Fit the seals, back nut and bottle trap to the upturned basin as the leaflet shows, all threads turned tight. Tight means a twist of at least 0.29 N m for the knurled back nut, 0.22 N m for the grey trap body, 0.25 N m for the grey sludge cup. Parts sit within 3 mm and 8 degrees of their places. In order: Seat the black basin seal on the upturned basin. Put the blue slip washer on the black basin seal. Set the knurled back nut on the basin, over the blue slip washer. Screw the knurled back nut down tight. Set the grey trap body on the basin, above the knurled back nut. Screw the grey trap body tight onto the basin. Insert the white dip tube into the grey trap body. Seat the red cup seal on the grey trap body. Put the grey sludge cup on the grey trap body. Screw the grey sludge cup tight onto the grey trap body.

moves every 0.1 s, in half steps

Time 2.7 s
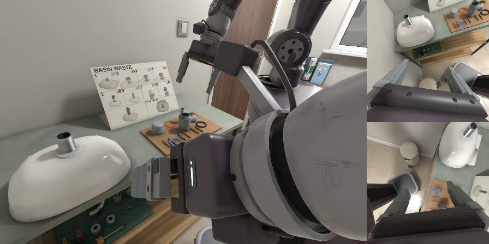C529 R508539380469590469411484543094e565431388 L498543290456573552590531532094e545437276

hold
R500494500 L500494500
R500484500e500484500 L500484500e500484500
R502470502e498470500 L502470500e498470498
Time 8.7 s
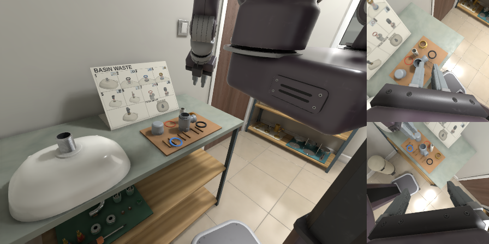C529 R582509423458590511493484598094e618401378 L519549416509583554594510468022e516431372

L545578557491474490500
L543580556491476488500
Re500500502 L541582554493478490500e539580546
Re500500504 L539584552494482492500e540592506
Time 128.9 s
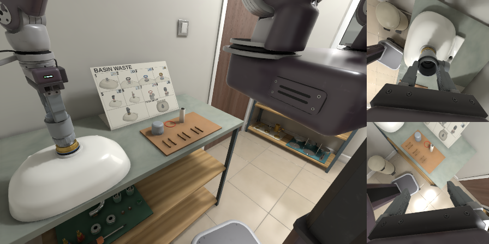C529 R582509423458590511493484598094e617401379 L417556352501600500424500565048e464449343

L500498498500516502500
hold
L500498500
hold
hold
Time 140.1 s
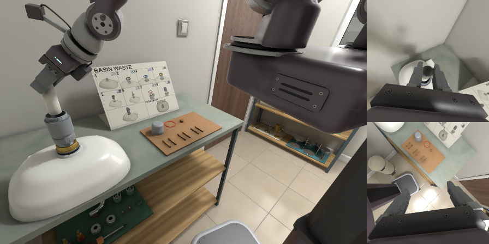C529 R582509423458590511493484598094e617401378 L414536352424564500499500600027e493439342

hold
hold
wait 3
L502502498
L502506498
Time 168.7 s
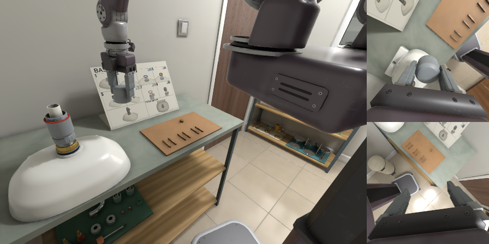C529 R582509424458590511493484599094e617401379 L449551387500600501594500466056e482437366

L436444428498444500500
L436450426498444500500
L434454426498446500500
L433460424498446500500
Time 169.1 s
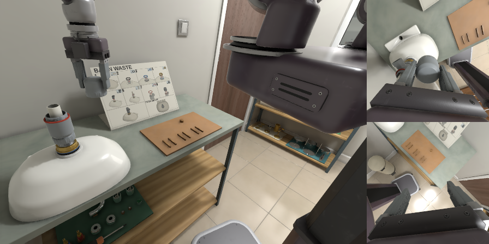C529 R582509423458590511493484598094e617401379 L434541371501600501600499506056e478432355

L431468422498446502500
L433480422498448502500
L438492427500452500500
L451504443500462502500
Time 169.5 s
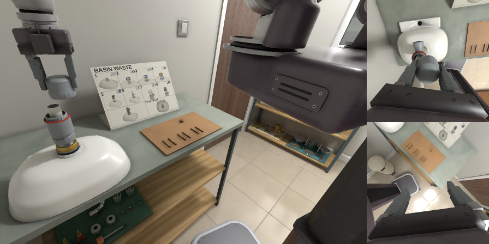C529 R582509423458590511493484598094e617401378 L420538356501600501591499542056e472434345

L464512458498472502500
L483508477498484502500
hold
hold
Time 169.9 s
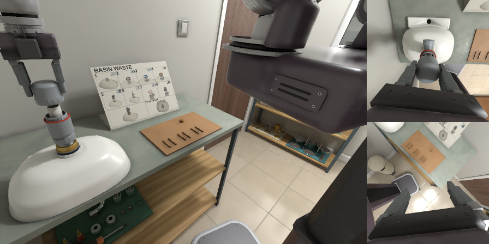C529 R582509423458590511493484598094e617401379 L417540352500600500586500551056e469437342

hold
L502510500
L500522500
L502526500
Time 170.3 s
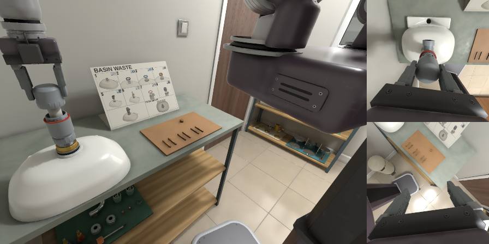C529 R582509423458590511493484598094e617401378 L416543352500600500586500551056e468439343

L502524500
L504524500
L504520498
L502512498
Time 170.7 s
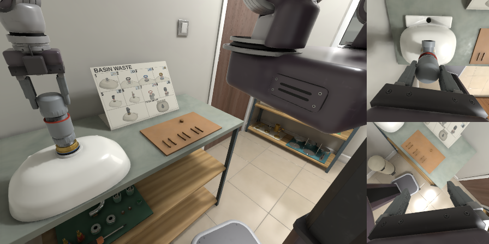C529 R582509423458590511493484598094e617401379 L417548352500600500586500551056e467443343

hold
hold
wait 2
L504500500
L502504500
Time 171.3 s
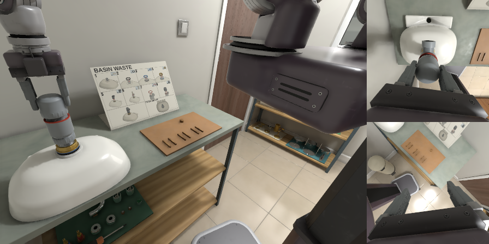C529 R582509423458590511493484598094e617401379 L417549352500600500586500551056e466443343

L502506500
L502504500
L504506500
L504508500
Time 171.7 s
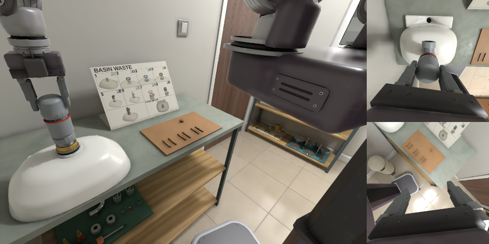C529 R582509423458590511493484598094e617401379 L416549352500600500586500551056e466444343

L504510498
L504512498
L500498500
L502498498
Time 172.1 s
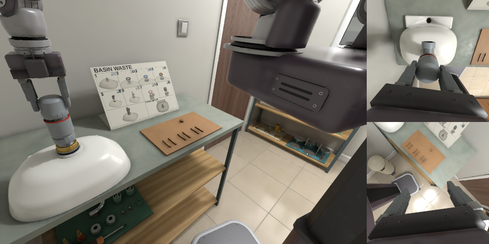C529 R582509423458590511493484598094e617401379 L416550352500600500586500551056e466444343

hold
hold
hold
hold
L504498496500544498500
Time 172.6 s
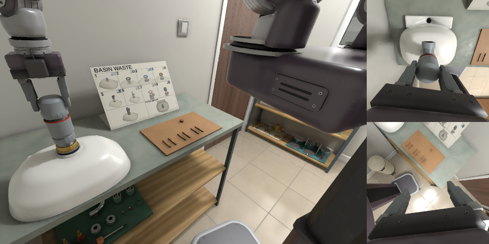C529 R582509424458590511493484598094e617401378 L416550352500600500586500551056e466444343

L504498496500588498500
L504498496498606500500
L504498496498606500500
L504498496498606498500
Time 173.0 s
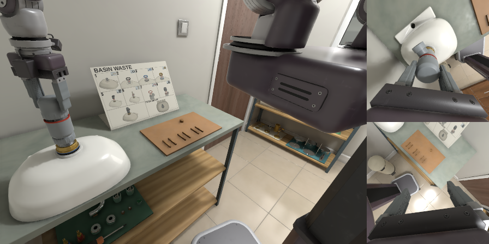C529 R582509424458590511493484599094e617401378 L417550352500600500598500482056e466444343

L504498496498608500500
L502498496498608500500
L502498496498608500500
L502498496498608500500
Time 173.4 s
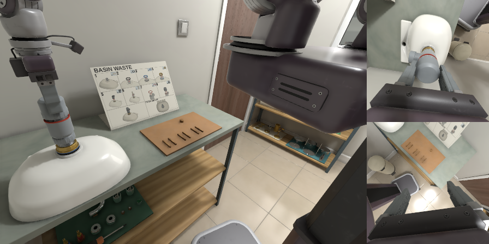C529 R582509423458590511493484598094e617401378 L417550352500600501556501417056e466444343

L502500496496608500500
L500500496496608500500
L500498496496608502500
L500500498496608502500
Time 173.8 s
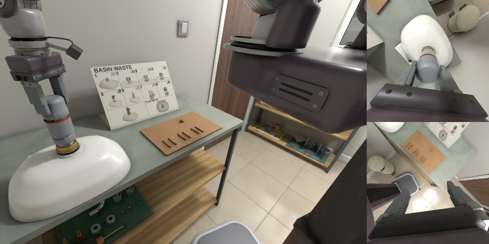C529 R582509423458590511493484598094e617401378 L417550352500600501479501402056e466444342

L500500498496606502500
L500498498496606502500
L500500498496606502500
L500500500498606502500
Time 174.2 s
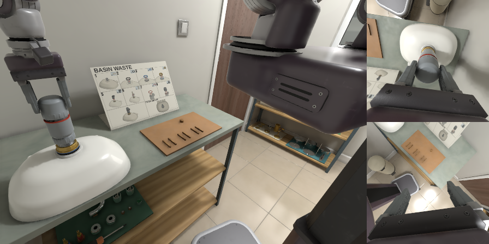C529 R582509423458590511493484598094e617401378 L417550351501600501415502447056e466444342

L500500500498606504500
L500500500498606504500
L502500500500606504500
L502500500500606504500
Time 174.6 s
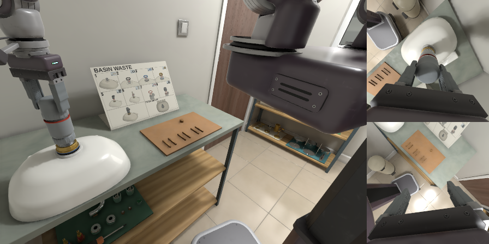C529 R582509423458590511493484598094e617401378 L417550351501600500403501525056e466445343

L502500500500604504500
L502500502500606502500
L504500502502608502500
L504500500502606502500
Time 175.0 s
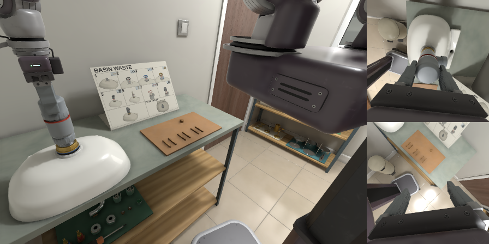C529 R582509423458590511493484598094e617401379 L416550351500600499450501587056e466445343

L504500500502598500500
L504498500502560500500
L506498498502520500500
hold
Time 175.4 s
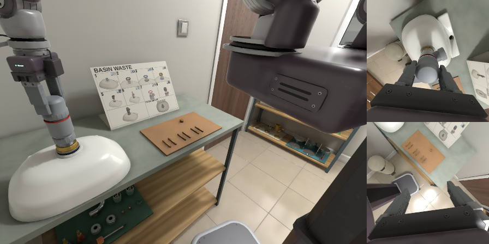C529 R582509424458590511493484598094e617401379 L416550352500600499495501600056e466445343

hold
L506498498502500500512
hold
L504498498
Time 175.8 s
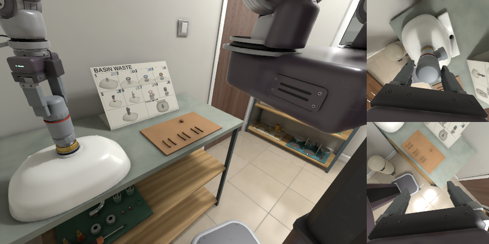C529 R582509423458590511493484598094e617401378 L417550351500600500495500600068e466444343

hold
L502498500500492500500
L502498502500454500500
L502500502500412500500
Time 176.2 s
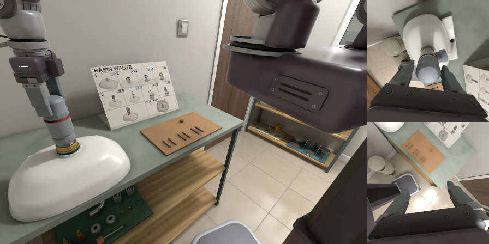C529 R582509423458590511493484598094e617401378 L416551352500600500472500596068e466445343

L504500500500392500500
L504500500500390500500
L504498500502390500500
L502498500502392502500
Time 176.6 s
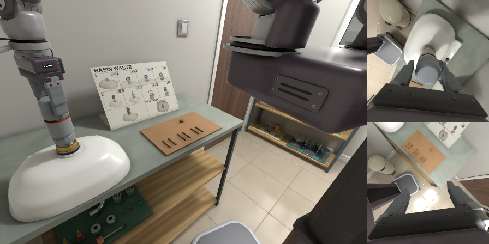C529 R582509423458590511493484598094e617401378 L417551352500600500410500544068e466445343

L502498498500390500500
L504498500500390500500
L504498500500390500500
L504498500500390500500
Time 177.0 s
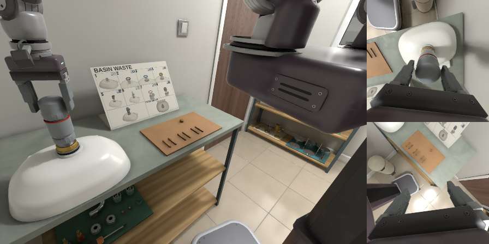C529 R582509423458590511493484598094e617401378 L417551352500600500407500463068e466445343

L502498500502388500500
L502496500502390500500
L502496498500390500500
L504498498500392500500
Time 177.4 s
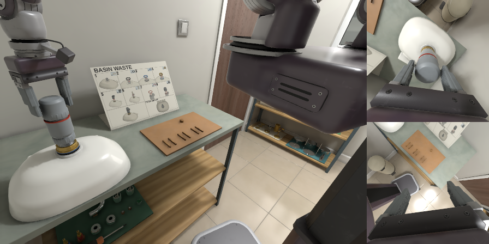C529 R582509423458590511493484598094e617401378 L417551351500600500465500406068e466445343

L504498500500392500500
L502498500500390500500
L502498500502390502500
L504498500502390502500
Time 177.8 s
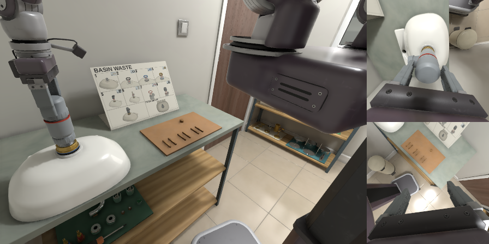C529 R582509423458590511493484598094e617401379 L417551352500600500546500411068e466445343

L504496500500390500500
L502498500500392500500
L502498500502390500500
L502498498502390500500
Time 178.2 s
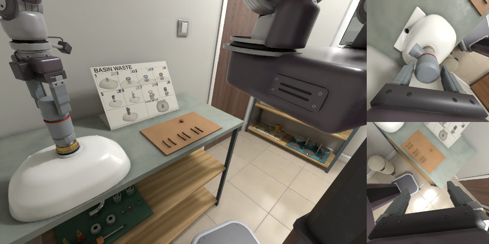C529 R582509423458590511493484598094e617401378 L417551352500600500596500473068e466445343

L502498498500390500500
L504498500500390502500
L504496500500390502500
L502496500500390500500
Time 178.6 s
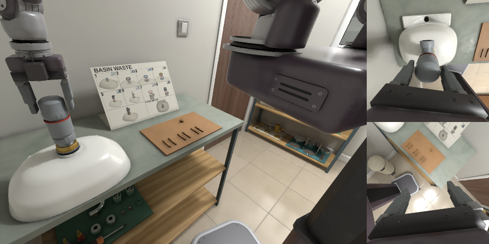C529 R582509423458590511493484598094e617401379 L417551352500600500585500553068e466445343

L502498500502388500500
L502498500502396500500
L502498500500436500500
hold
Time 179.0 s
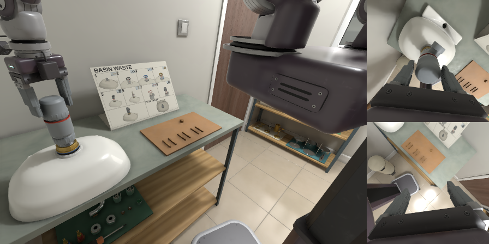C529 R582509423458590511493484598094e617401378 L417551352501600500540500592068e466445343

L504496500500498502500
hold
L502498498500500500500
hold
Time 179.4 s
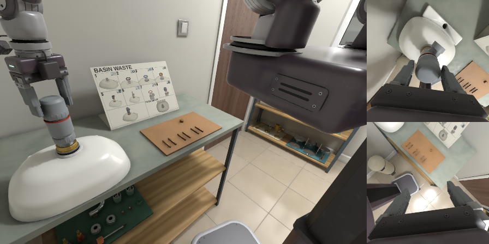C529 R582509423458590511493484598094e617401379 L417551352500600500540500592068e466445343

L502498500
hold
hold
hold
L504496500
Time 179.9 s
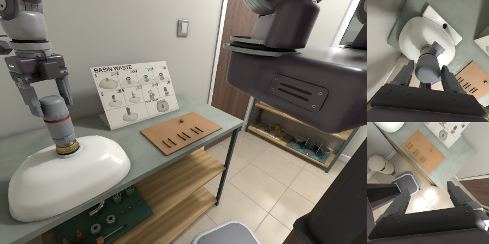C529 R582509423458590511493484598094e617401379 L417551352500600500540500592068e466445343

hold
hold
hold
L502498500500500500481
hold
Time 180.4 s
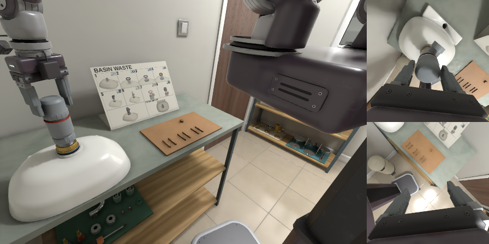C529 R582509423458590511493484598094e617401378 L417551352500600500540500592056e466445343

L504498500
hold
L504498500500524500500
L504498500500568500490
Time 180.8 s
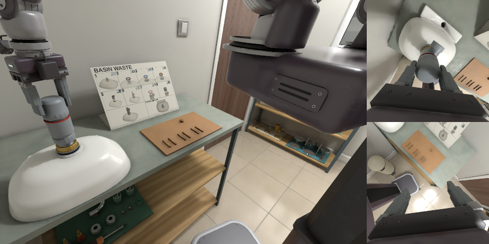C529 R582509423458590511493484598094e617401379 L417551352500600500552500585056e466444343

L504498500498600500500
L504498500498610500500
L504498502500610500500
L504498502500610500500
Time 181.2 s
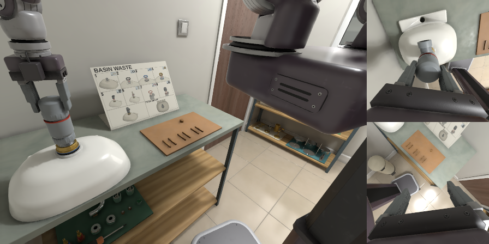C529 R582509423458590511493484598094e617401379 L417551351501600500598500521056e466445343

L504498502500612502500
L506498502500610502500
L506498502500610500500
L506498502500610500500
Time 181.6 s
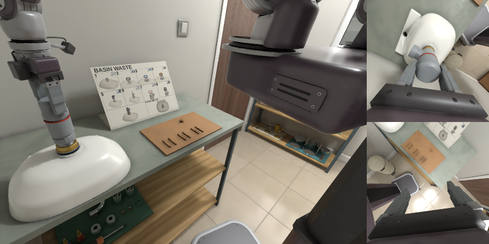C529 R582509423458590511493484598094e617401379 L417551351500600500581500441056e466445343

L506498502500612500500
L506498502500610500500
L508498502500610500500
L508498500500608500500
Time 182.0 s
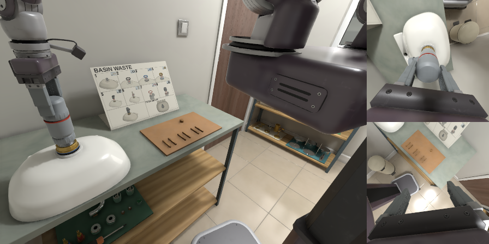C529 R582509423458590511493484598094e617401379 L416551352499600500511500401056e466445343

L508498500500610498500
L508498500498610498500
L508498500498610500500
L508498500498610500500
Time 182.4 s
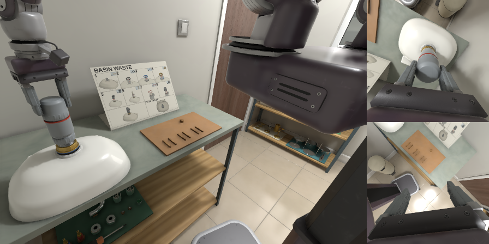C529 R582509423458590511493484598094e617401379 L416551352500600501434500425056e466445343

L508498498498610500500
L508498498498610500500
L506498498496610500500
L506498498496610502500
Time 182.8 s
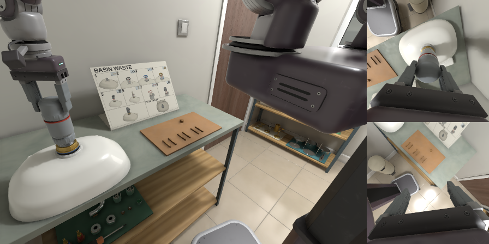C529 R582509424458590511493484598094e617401379 L417551352501600500400501498056e466445343

L506498498498610502500
L506498498500610500500
L506498498500610500500
L504498498500610502500
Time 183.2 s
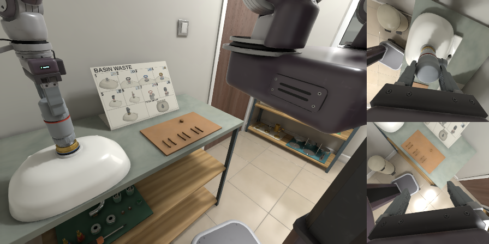C529 R582509423458590511493484598094e617401379 L417551352500600500431500573056e466445343

L504498498500610500500
L504498498500610500500
L504498498500584500500
L504498500500540500500
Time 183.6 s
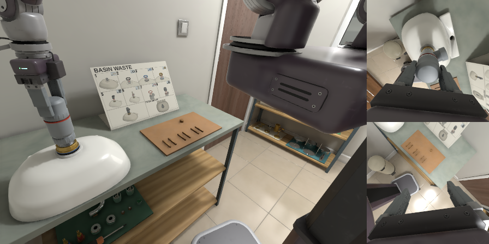C529 R582509423458590511493484598094e617401379 L417552352500600500493500600056e466445343

hold
hold
L504498500500500500511
hold
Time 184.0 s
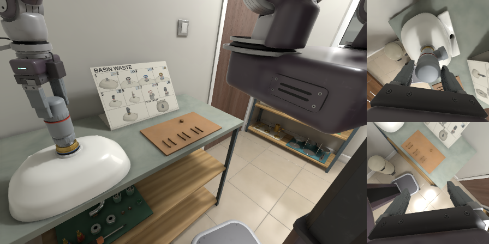C529 R582509423458590511493484598094e617401379 L417552352501600500495500600067e466445343

hold
hold
L500498498500492502500
L500498498500456502500
